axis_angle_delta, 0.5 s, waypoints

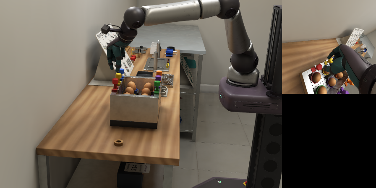R 602 246 218, 0 0 -100, 63 -78 0, 16, tips 16 25 125, 15 68 126, 6 43 74, -10 40 66, -21 39 60. Base. Camera 375 1628 593, 8 -94 -33, -99 -10 3

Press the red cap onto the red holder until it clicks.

position: -7.5 -3.3 6.9; rotation: -0.75 -0.66 0.00 0.2; gripper: 1.6; thumb: -0.1 0.0 -0.1; index: 0.0 -0.1 0.0; middle: 0.0 0.0 0.0; ring: 0.0 0.0 0.0; little: 0.0 0.0 0.0
base: 0.0 0.0 0.0
